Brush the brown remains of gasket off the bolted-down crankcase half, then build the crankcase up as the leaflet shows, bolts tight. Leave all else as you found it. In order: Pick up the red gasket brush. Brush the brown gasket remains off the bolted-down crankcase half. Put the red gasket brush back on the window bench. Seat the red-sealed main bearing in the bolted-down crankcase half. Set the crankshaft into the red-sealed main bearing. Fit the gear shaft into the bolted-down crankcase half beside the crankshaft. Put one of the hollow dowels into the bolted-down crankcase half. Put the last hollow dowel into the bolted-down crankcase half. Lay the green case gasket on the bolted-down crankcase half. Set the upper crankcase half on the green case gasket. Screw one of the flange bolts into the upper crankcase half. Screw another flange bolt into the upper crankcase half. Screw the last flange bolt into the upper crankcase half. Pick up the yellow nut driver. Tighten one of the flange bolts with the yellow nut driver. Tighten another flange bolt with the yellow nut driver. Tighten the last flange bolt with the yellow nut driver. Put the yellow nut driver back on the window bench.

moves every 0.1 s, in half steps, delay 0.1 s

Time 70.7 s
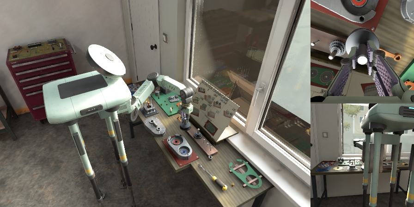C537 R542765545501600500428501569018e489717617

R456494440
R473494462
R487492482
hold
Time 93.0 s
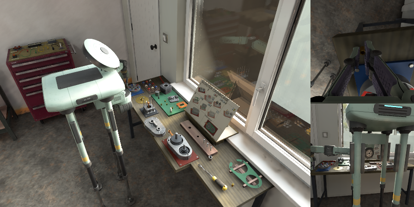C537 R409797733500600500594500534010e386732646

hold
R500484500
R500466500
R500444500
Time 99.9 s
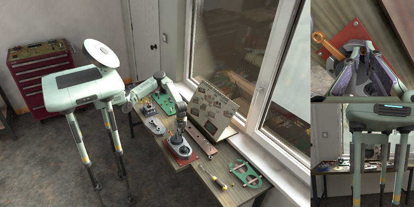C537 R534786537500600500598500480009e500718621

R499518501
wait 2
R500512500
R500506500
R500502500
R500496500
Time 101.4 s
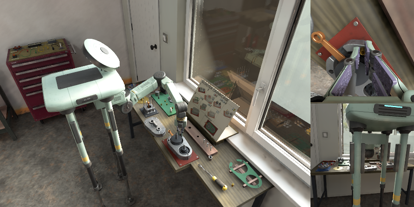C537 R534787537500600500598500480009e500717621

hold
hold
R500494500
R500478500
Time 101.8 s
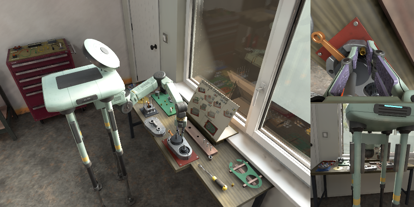C537 R534786537500600500598500480017e500717621

R500458500
R500438500
R501428501500502500500
R507426505500506500500
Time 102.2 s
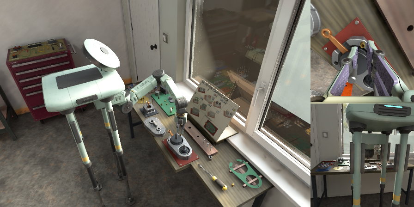C537 R534776537500600500598500480017e499713620

R516428512500514500500
R536436524500528500500e497494500
R558454537501546501515
R580474552501564501500
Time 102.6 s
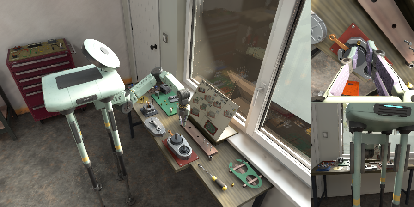C537 R540760541500600500593499464017e497708620

R589490559500572500500
R588498558500570500500
R576502550501562499500
R554504535501544499500
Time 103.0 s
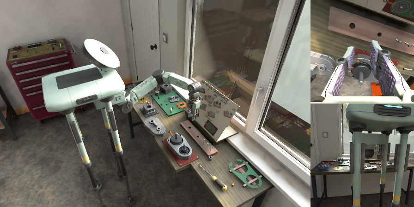C537 R558758553499600500563500423032e499713620

R530502518500524497500
R514502509500510497500
hold
hold
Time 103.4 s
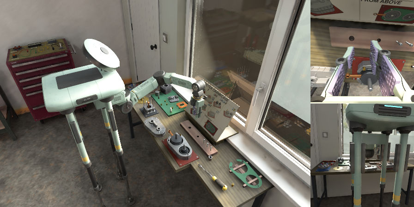C537 R564758557500600500550500413032e501715619

R500500500
B500499500
B499496500
B499492500
B499488500
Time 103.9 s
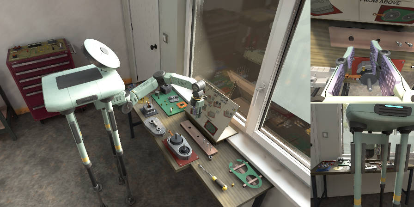C537 R564758556500600500550500414032e501715619

B498485500
B498482500
B498479499
B497476499
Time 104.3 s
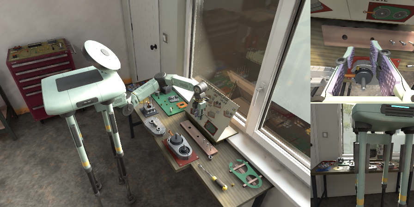C537 R566758549500600500550500414032e503715613

B496473500
B496470500
B496468500
B496466500
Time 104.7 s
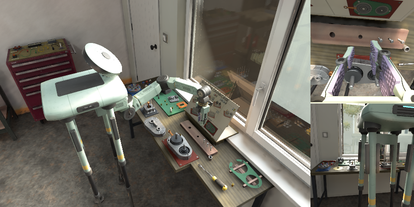C537 R571758537500600500550500413032e507715601

B496463500
B496461499
B495461499
B495459499
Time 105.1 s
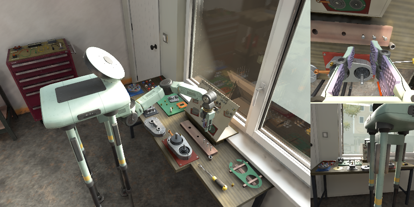C537 R576758521500600500550500413032e512715586

B495457500
B495456500
B495457499
B494456499
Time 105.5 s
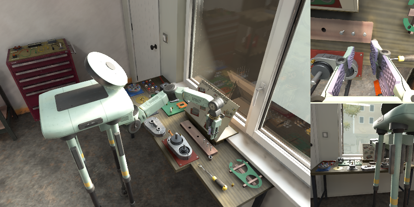C537 R582758503500600500550500413032e518715568

B494456500
B495456500
B495457499
B495457499
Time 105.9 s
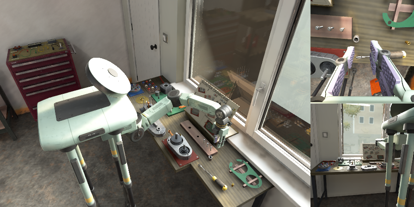C537 R589758484500600500550500413032e525715549

B495458500
B495459500
B495462499
B496464499
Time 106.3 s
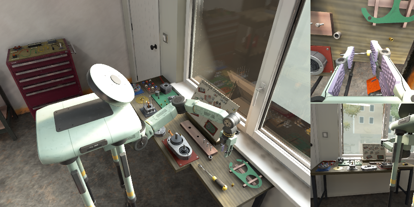C537 R595758466500600500550500413032e531715531

B496465500
B496467500
B496470500
B497473500
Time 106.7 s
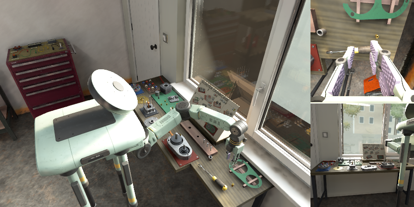C537 R600758452500600500550500413032e536715516

B497475500
B497479499
B498482499
B498485500
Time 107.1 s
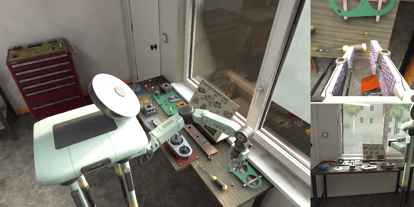C537 R603758442500600500549500413032e540715506

B499488500
B499492500
B499495500
hold
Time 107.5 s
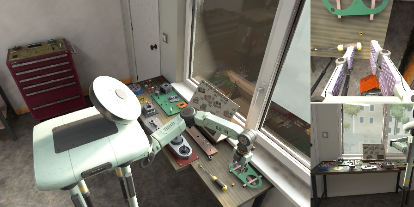C537 R604758437500600500549500413032e542715500

hold
hold
R499512501
R499526501
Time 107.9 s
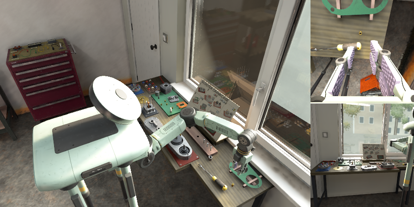C537 R604759437500600500549500413032e542715500

R500546503
R501564504
R501582507
R498590507
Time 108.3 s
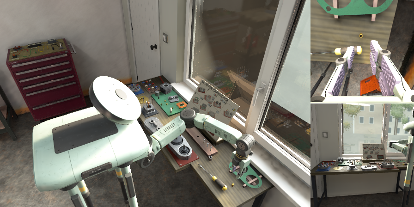C537 R604770438500600500549500413032e542720502

R498584507
R500572506
R501550504
R499532501
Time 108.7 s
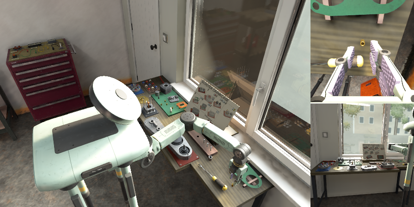C537 R604788439500600500549500413032e541728504

R499516501
hold
hold
hold
R503508500500498500492
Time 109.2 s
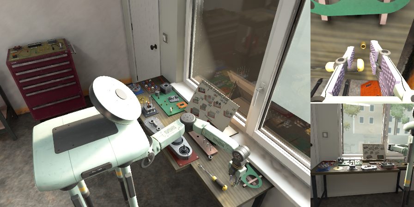C537 R604791440500600500549500413032e541730505

R504516499
R504520499
R503520500
R500520500
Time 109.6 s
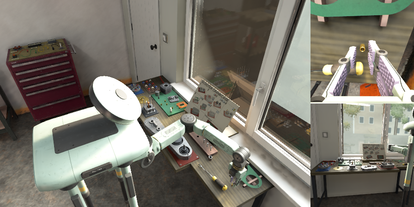C537 R605794439500600500550500414024e542732504

R500518500
R500510500
hold
hold
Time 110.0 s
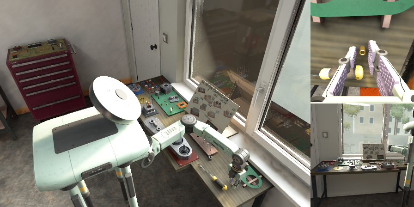C537 R605797439500600500550500414024e542733504

R500500500500500500476
hold
hold
hold
hold
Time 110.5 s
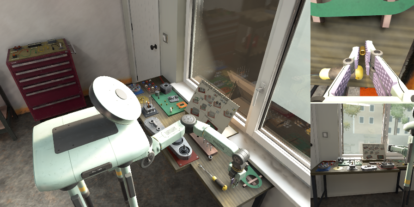C537 R605797439500600500550500414010e542733504

hold
hold
hold
hold
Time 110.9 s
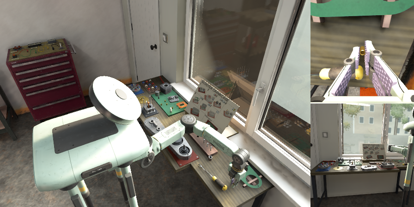C537 R605797439500600500550500414010e542733504

hold
hold
hold
R500482500
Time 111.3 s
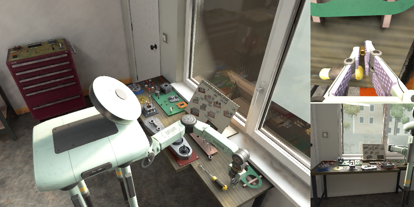C537 R605797439500600500550500414009e542733504

R500464500
R500442500
R500430500e502470493
R500420500e500468494
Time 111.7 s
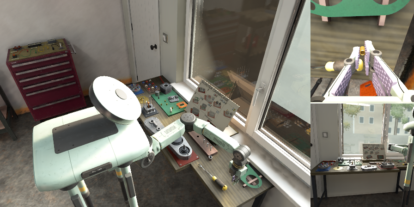C537 R605788439500600500550500414009e542730504

R499420501
R496418504501502501500
R488424511501504501500
R473430524500508500500
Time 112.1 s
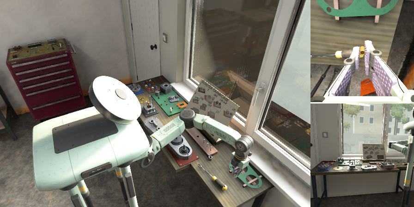C537 R604770440500600500549500413009e541722503

R454446542500514500500
R434466561500520500500
R417486576500526503500e415474570
R411498581500528503500
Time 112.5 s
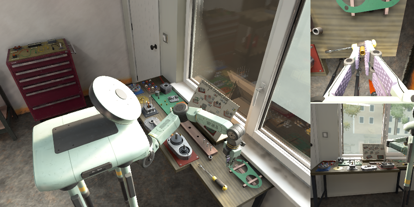C537 R592759451501600500538500407009e532716512

R410500582500526503500
R410502582500526503500e397506562
R407502585500528503500e382492554
R407500582500528503500e380500547
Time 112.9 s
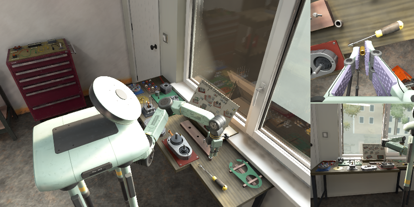C537 R573759469501600500518500402009e509714527

R407500582501530501500e374498537
R410502582501528501500e367496527
R409502584500528503500e365504518
R409502584499528501500e363502504
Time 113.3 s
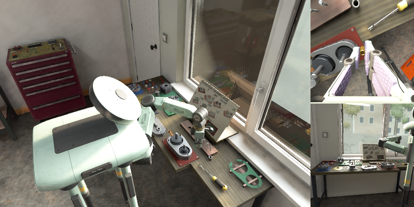C537 R553759486501600500497500400009e482714535

R409502584499528501500e363502493
R410500580501528501500e371498480
R410500582501528501500e371496469
R409500584501528501500e377500461
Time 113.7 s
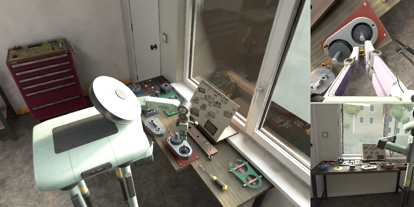C537 R533759504501600500476500403009e452714534

R409504581500528500500e389502453
R415518575501526501500e400510453
R425536569501522501500e422530463
R450558549501516501500e451544479
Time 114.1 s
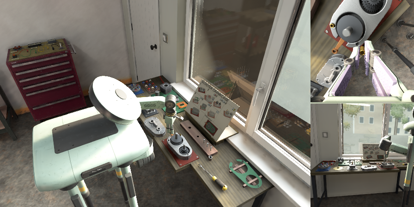C537 R513762521501600500457500410009e426716524

R472572528501510501500
R488562511
R497542503
R500522500500500500500
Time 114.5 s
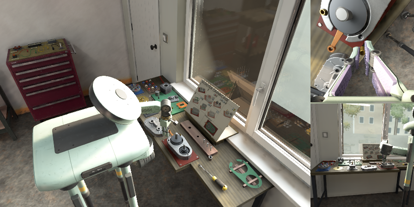C537 R508775527500600500451500413009e418725521

hold
hold
hold
R511508498
R520518495
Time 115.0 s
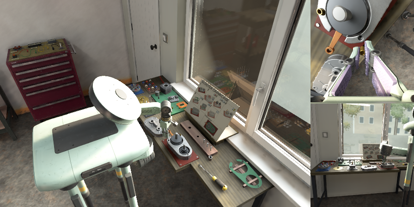C537 R508777527500600500451500413009e418726521

R520528495
R514530498
R509524498
R503516497
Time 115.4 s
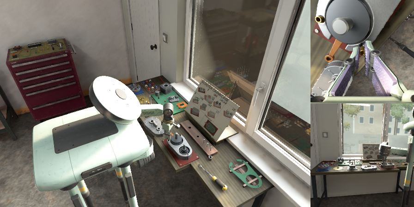C537 R511782526500600500452500413009e422728524

R500512500
R499510501
R500510500
hold
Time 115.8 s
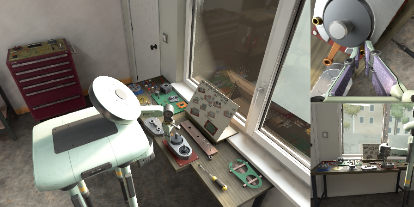C537 R512784526500600500451500413009e422729524

hold
R500514500
R500520500
R500518500
R500520500
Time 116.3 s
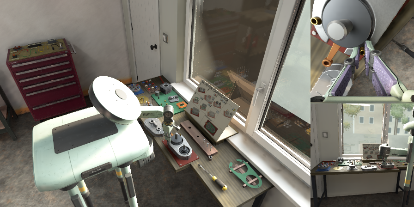C537 R512786526500600500452500413009e422730524

R500524500
R501524499
R501522499
hold
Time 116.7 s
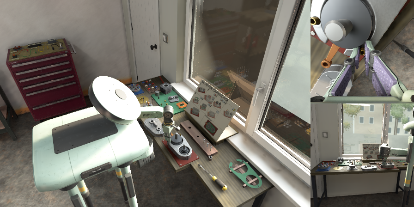C537 R512787526500600501452501413009e422730524

hold
R500516500
R501508499
R501502499
R501494499
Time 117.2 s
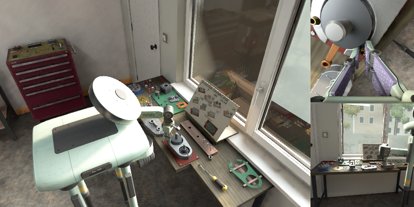C537 R512787526500600500452500413009e422730524

hold
hold
R500500500
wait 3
R500500500500500500510
R500500500500500500508
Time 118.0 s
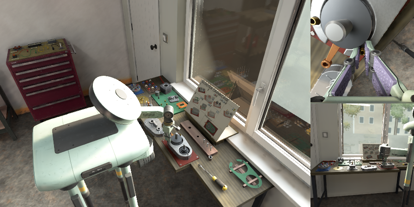C537 R512787526500600500451500413009e422730524

hold
hold
R500498500
R500486500
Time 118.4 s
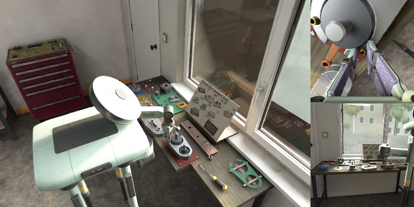C537 R512787526500600500451500413017e422730524

R501468499
R501448499
R503434497
R512430489499498499500
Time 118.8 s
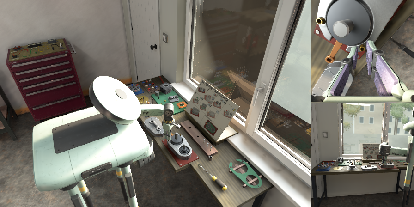C537 R512780526500600500452500413017e422727524

R523432481499498499513
R545448467500496500500
R570464449499496501500
R586480434499494501500
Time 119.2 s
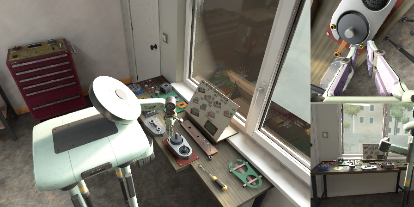C537 R517766521500600500453500412023e428718526

R594494431500494500500
R594500431500494500500
R594502428499494499500
R592502429500492497500
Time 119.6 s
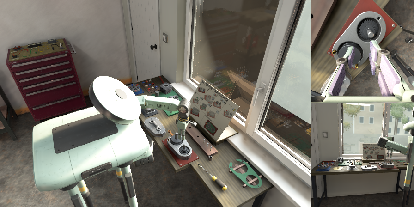C537 R537763507499600500457500410030e451710532

R595500429500492497500
R592500432499494499500e623510501
R594502431499494499500e626522496
R592502432500494500500e617502480
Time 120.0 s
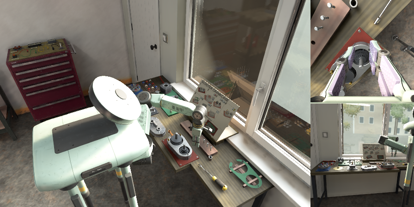C537 R558763491499600500462500408030e478706533

R591500430501494499500e613492467
R592500429500494497500e607492459
R595502429500492497500e605494452
R597502431500492497500
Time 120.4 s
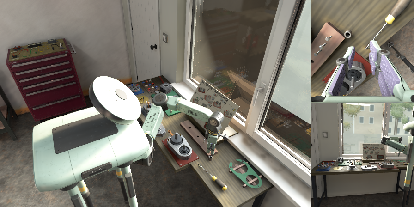C537 R578763476499600500466500406031e504706526

R595500432499494499500
R594500431499494499500
R592502432500494497500
R594502433500494497500
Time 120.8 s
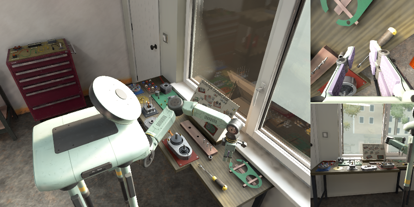C537 R599763460499600500471499404031e526706513

R594502433501492499500
R595504432501492499500
R594508433500494497500
R579528444500496497500
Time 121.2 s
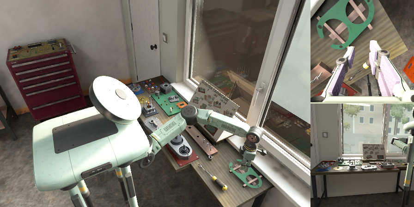C537 R619763444499600500477500403030e544709493

R563552456500496497500
R541568476
R520576490
R510568499
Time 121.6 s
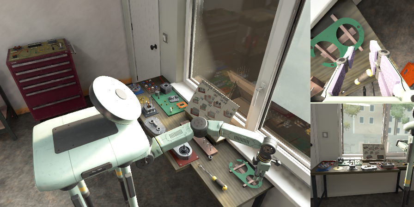C537 R633773434499600500479500402031e554716477

R503548500
R500524503
R500508503
hold
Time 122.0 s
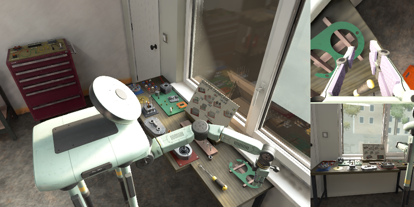C537 R634783434500600500479500402030e555721477

hold
R500516503500498500496
R500530503
R501536504
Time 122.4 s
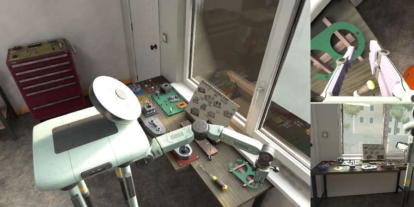C537 R634785434500600500480500402030e555722478

R501534504
R500530503
R500526500
R500520500
